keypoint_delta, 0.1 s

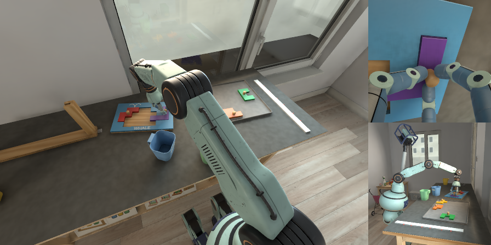R -108 597 559, 30 95 0, 91 -29 -29, 15, tips 0 -12 145, 14 8 146, -17 8 146. Base. Camera 636, 0 79 62, 100 0 0

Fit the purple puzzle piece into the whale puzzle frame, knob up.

R500500500488504504512496496t500490501i506504500m495504500
